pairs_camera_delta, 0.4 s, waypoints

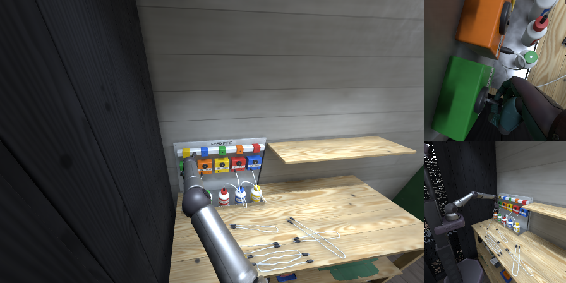R -205 253 999, -73 32 60, 64 64 43, 1, tips 18 35 107, 18 57 109, 7 45 62, -10 44 56, -22 42 51. Base. Camera 929, 0 -88 -47

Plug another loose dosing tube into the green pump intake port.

position x=+0 y=-6 z=+3 rotation rx=-1.9 ry=+1.4 rz=+0.7 grip=-1 thumb thumb_x=+4 thumb_y=+21 thumb_z=-13 index index_x=+5 index_y=-21 index_z=-16 middle middle_x=+0 middle_y=+0 middle_z=+0 ring ring_x=+0 ring_y=+0 ring_z=+0 little little_x=+0 little_y=+1 little_z=+0 | base forward=+0 left=+0 turn_left=+0.0
